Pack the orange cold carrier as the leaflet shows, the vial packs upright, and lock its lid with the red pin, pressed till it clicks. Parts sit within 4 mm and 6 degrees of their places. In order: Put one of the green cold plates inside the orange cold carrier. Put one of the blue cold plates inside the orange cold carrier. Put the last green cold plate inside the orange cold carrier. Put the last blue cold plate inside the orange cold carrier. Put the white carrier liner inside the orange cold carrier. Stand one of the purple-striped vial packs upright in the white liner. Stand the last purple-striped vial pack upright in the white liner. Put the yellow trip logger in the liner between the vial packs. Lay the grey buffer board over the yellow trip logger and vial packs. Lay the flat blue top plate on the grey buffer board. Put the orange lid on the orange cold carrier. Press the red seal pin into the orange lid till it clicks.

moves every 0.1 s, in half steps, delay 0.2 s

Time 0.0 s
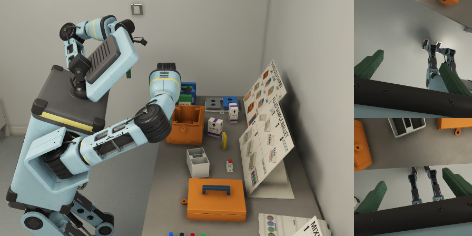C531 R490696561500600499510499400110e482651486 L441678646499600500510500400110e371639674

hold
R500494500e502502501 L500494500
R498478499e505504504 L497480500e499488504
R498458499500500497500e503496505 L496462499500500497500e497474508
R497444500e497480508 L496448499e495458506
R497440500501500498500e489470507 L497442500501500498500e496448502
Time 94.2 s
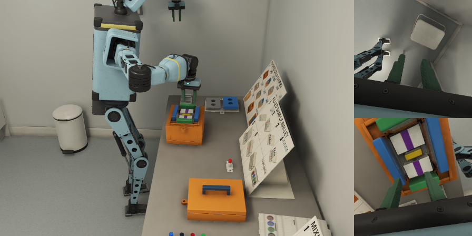C531 R514720650499600500405499531041e460661592 L497677861500600500599500513032e421622868

R555520595501558498500
R552528595503558500500
R553534591501556498500
R552542589500554500500
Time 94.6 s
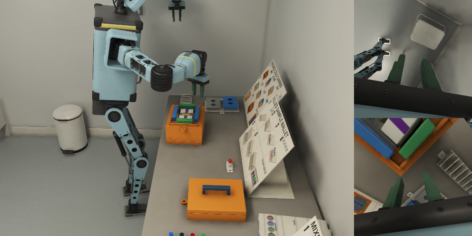C531 R527724670500600500427500568038e483666604 L497677861500600500599500513032e421622868

R551550587500552500500
R550552585501552498500
R548554584501552498500
R548554581501550498500
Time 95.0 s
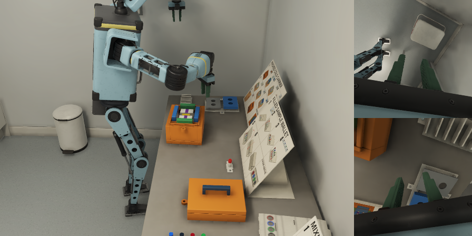C531 R538733689499600500459500591038e498674620 L497677861500600500599500513032e421622868

R546552580500548500500
R541546571500542500500
R530532549501532498500
R519520528501520498500
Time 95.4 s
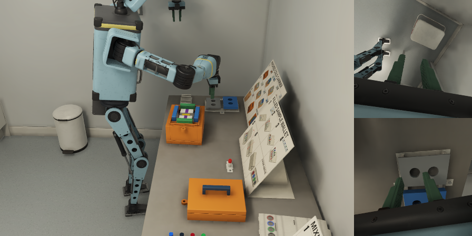C531 R548744707499600500494500600038e507681639 L497677861500600500599500513032e421622868

R507508511
hold
hold
hold
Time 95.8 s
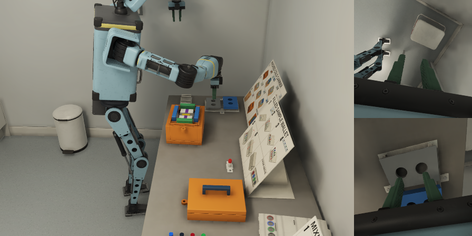C531 R551748712500600500506500600038e510684648 L497677861500600500599500513032e421622868

R498514499
R497530498e499506502
R495540496
R497538498500500500495
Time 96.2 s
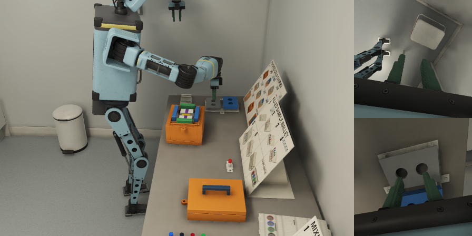C531 R551750712500600500506500600038e509685648 L497677861500600500599500513032e421622868

R498534499
R500526500
R500514500
hold
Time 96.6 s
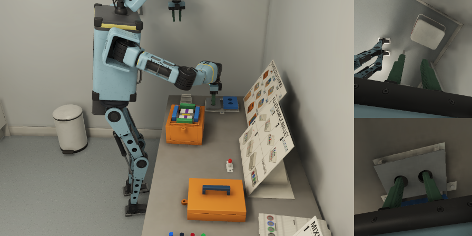C531 R551758711500600500506500600038e509687649 L497677861500600500599500513032e421622868

R500500500500500500496
hold
R500500500500500500495
hold
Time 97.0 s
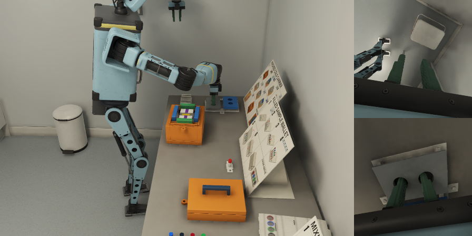C531 R551759711500600500506500600029e508688649 L497677861500600500599500513032e421622868

R500500500500500500495
hold
R500500500500500500495
hold
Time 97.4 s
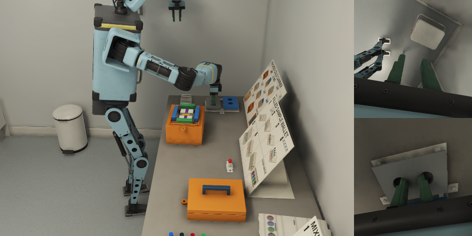C531 R551759711500600500506500600020e508688649 L497677861500600500599500513032e421622868

R500500500500500500495
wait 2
R498476499
R497452495
R491432480
R477426461
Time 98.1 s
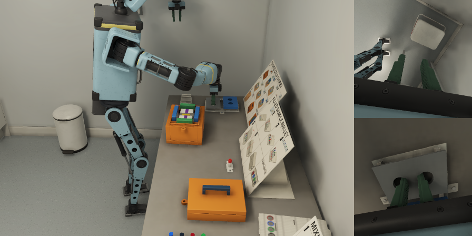C531 R550757711500600500506500600019e509687648 L497677861500600500599500513032e421622868

R466426443500502500500
R459432429
R457434422
R456434424499502502500
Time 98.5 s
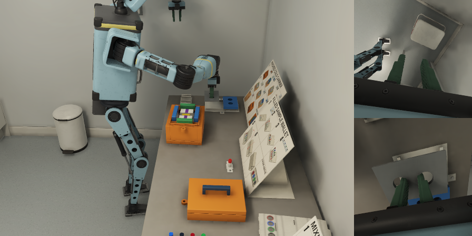C531 R546742704501600500507500600019e507681638 L497677861500600500599500513032e421622868

R456436424
R454442420
R450452415500502500500
R448466411
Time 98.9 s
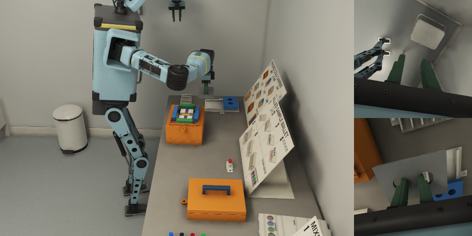C531 R537728688501600500508500600019e498674621 L497677861500600500599500513032e421622868

R446478407
R445488405499502502500
R446498407
R446506407499502502500
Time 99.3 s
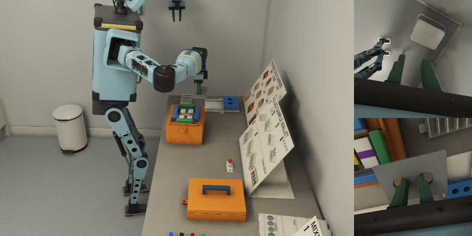C531 R525720669501600500509500600019e483668604 L497677861500600500599500513032e421622868

R448520411
R452530419500502500500
R466532440500502500500
R480526461
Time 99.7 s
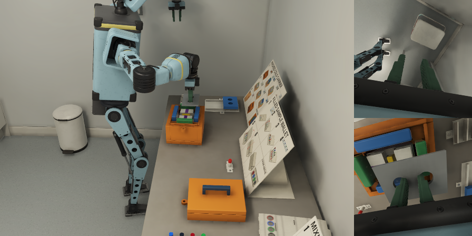C531 R514721649500600500510500599019e462662593 L497677861500600500599500513032e421622868

R491516483
hold
hold
hold
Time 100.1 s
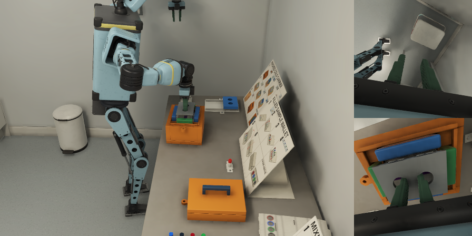C531 R508727640500600500511500599019e452658589 L497677861500600500599500513032e421622868

hold
R502510501
R503522502
R502526501
R500524500
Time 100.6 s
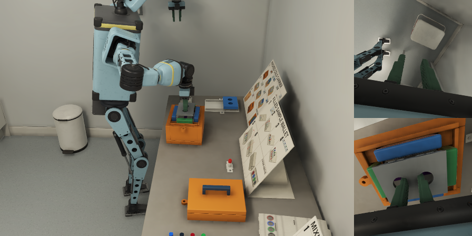C531 R508728640500600500511500599019e452658590 L497677861500600500599500513032e421622868

R500520500500502500500
R500518500
R500512500
hold
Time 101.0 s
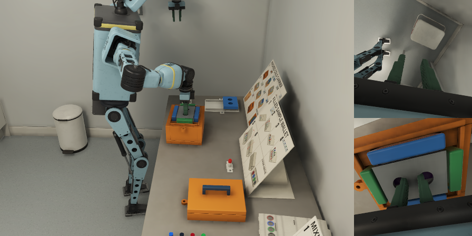C531 R509733640500600500512500599019e454659590 L497677861500600500599500513032e421622868

hold
R500500500500500500515
hold
hold
hold
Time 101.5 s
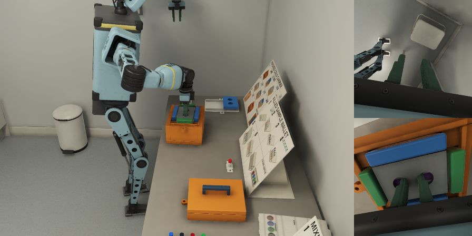C531 R509734640500600500512500599023e454660590 L497677861500600500599500513032e421622868

R500488500
R500466500
R512444504
R531434512
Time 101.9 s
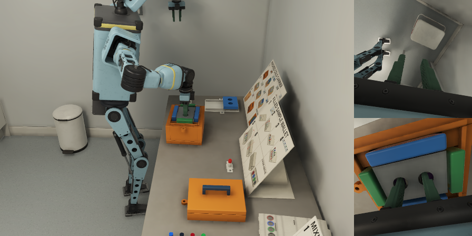C531 R509733640500600500512500599034e454659590 L497677861500600500599500513032e421622868

R560446524502498501504
R585470537
R595496547e599528543
R597510554500498500500e600524551
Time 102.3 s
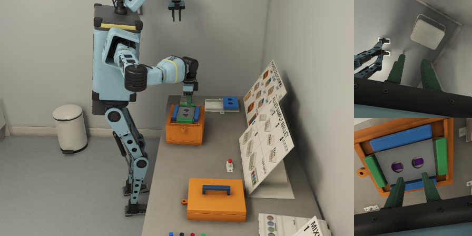C531 R515721643500600500512500599034e458660591 L497677861500600500599500513032e421622868

R595518557
R587528561498498499500
R583532566
R579534570
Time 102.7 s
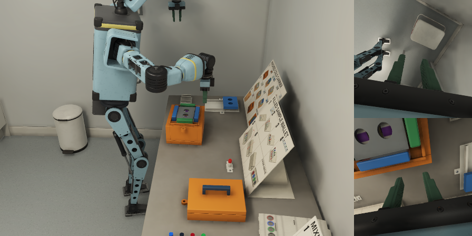C531 R536722654499600501510500599038e479666602 L497677861500600500599500513032e421622868

R576534575501498498500
R570534579
R565534585500498500500
R560534588498498499500
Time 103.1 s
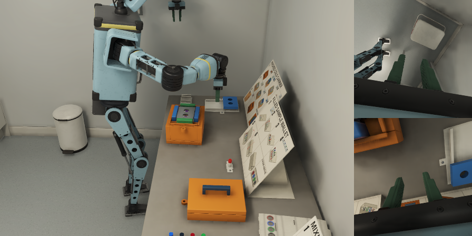C531 R553729668499600500509500600038e496672617 L497677861500600500599500513032e421622868

R553536591
R549540592501498498500
R544540593501498498500
R538540591
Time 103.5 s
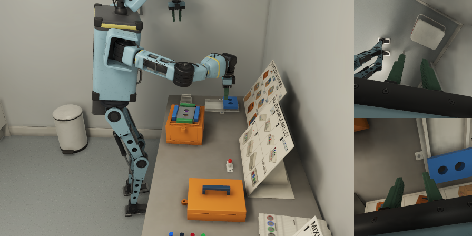C531 R567736687499600500508500600038e508676638 L497677861500600500599500513032e421622868

R531536580
R521528560
R511516534
R503508512500498500500
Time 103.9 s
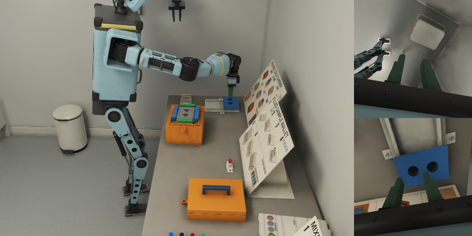C531 R575743706499600500507500600038e514679660 L497677861500600500599500513032e421622868

hold
hold
R500500500
R500510500
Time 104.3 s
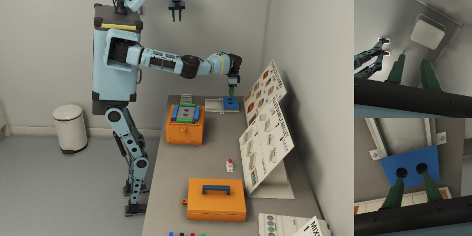C531 R576746710500600500506500600038e514680667 L497677861500600500599500513032e421622868

R497528498
R495542496
R498544496
R500540500500500497492
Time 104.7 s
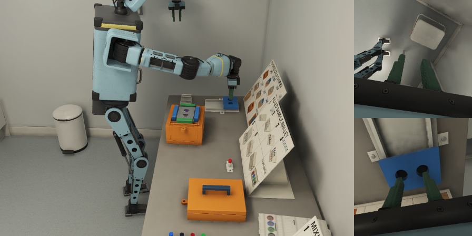C531 R576750710500600500506500600038e514681667 L497677861500600500599500513032e421622868

R499536502
R500524500500500500495
hold
hold
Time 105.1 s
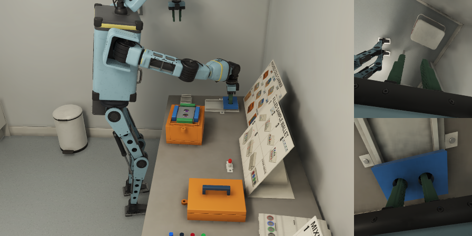C531 R576758710500600500506500600029e513685669 L497677861500600500599500513032e421622868

hold
R500500500500500500492
hold
R500500500500500500492
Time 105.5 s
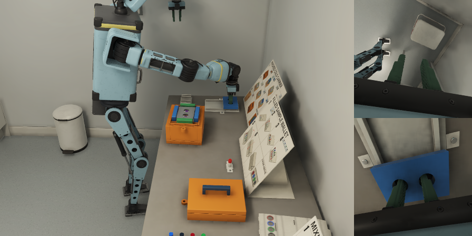C531 R576758710500600500506500600023e513686670 L497677861500600500599500513032e421622868

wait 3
R500500500500500500492
hold
hold
R498478499
R495452496
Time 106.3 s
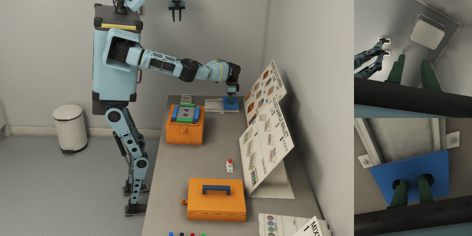C531 R576758710500600500506500600019e513686670 L497677861500600500599500513032e421622868

R484430482
R466426463
R449430445500502500500
R438434436
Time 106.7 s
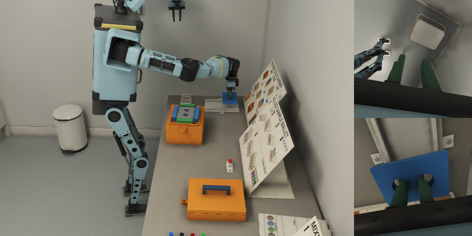C531 R573748707500600500506500600019e513682663 L497677861500600500599500513032e421622868

R435440434502502501500e472470396
R437442432
R435442431499502502500
R432444431499502502500
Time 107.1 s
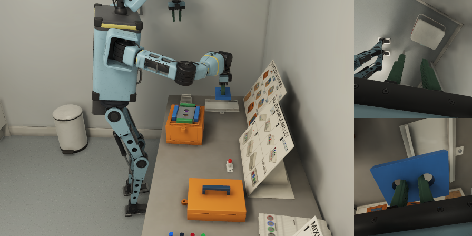C531 R560734694501600500507500600019e509677640 L497677861500600500599500513032e421622868

R430446427
R429456426
R426470423500502503500
R425480420
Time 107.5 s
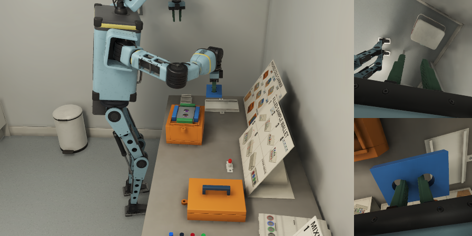C531 R546723679501600500508500600019e499671621 L497677861500600500599500513032e421622868

R424490419499502502500
R424494419500502500500
R422498418500502500500
R424504419
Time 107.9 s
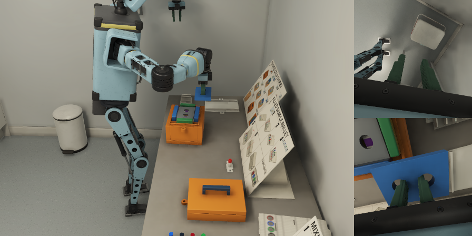C531 R530719663501600500509500600019e484667605 L497677861500600500599500513032e421622868

R429516426499502502500
R437528432
R453532450500502500500
R471528469
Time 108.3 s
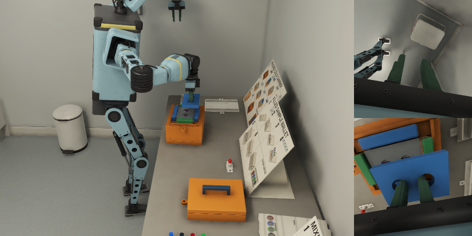C531 R514721646500600500511500599019e462661593 L497677861500600500599500513032e421622868

R487516484
R497506495
hold
hold
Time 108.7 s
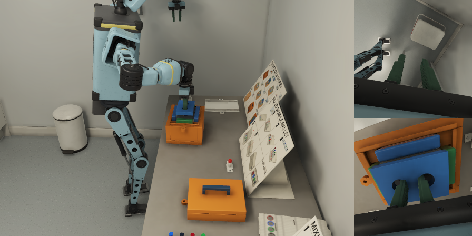C531 R508726640501600500512500599019e452658589 L497677861500600500599500513032e421622868

R502510501
R503522502500500503500
R502526501
R500520500
R500512500
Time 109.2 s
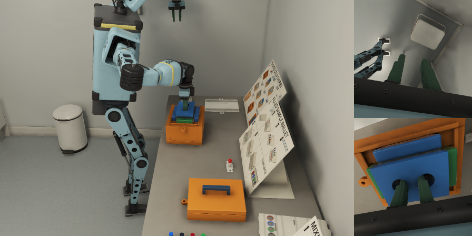C531 R508729640500600500512500599019e453659590 L497677861500600500599500513032e421622868

hold
hold
hold
R500502500500500500515
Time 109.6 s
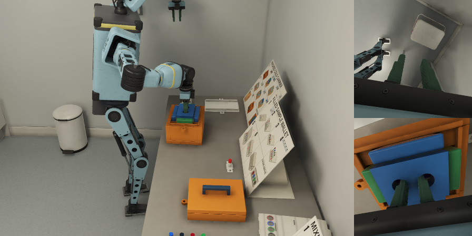C531 R509732640499600500512500599019e454659590 L497677861500600500599500513032e421622868

hold
hold
hold
R500496500
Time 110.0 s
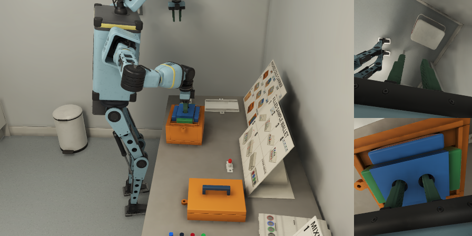C531 R509732640499600500512500599034e454659590 L497677861500600500599500513032e421622868

R500482500
R500466500
R500450500
R500440500
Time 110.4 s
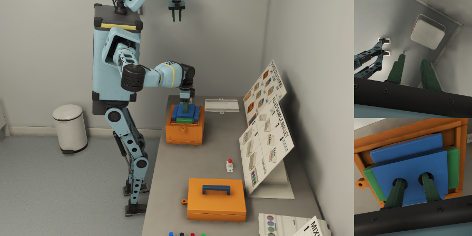C531 R509729640499600500512500599034e453659590 L497677861500600500599500513032e421622868

R498450499
R500464500
R500482500
hold
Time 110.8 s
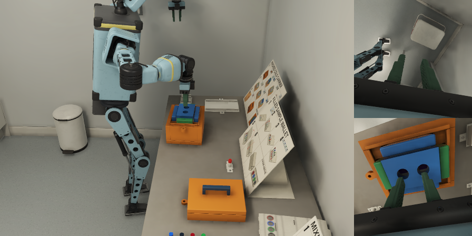C531 R509719640499600500512500599034e451657589 L497677861500600500599500513032e421622868

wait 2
B500498499
B499494498
B498489497
B498484496
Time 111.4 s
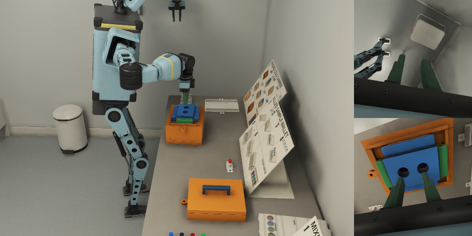C531 R509717640499600500512500599034e451657589 L497677861500600500599500513032e421622868

B498480494
B497476493
B496473492
B496470491
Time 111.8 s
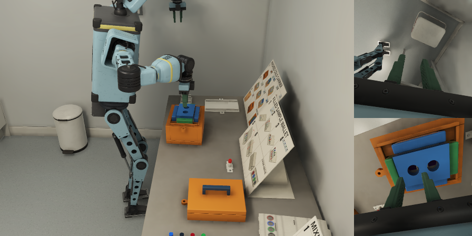C531 R508717633499600500513500599034e450657583 L499677854500600500599500512032e423622862

B496467490
B495465489
B495464489
B495463489
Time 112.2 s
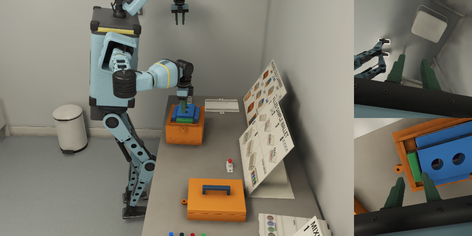C531 R506717618499600500516500599034e447657569 L503677839500600500600500509032e427622849

B495461488
B494461488
B495463489
B495464489
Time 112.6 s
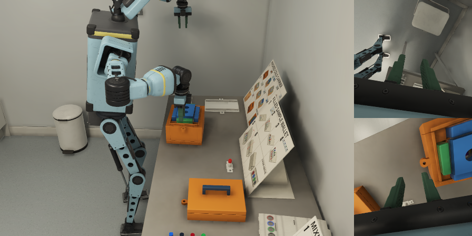C531 R503717599499600500519500598034e442657552 L508677820500600500600500506032e432622832

B495466489
B495468490
B496470491
B497473492
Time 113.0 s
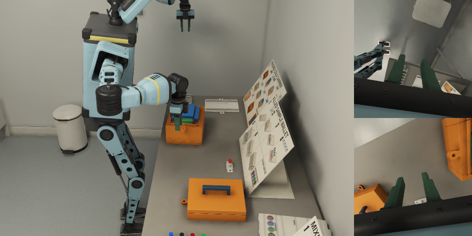C531 R499717580499600500522500597034e437657535 L512677801500600500600500503032e436622816

B497477493
B498481495
B498486496
B499490497
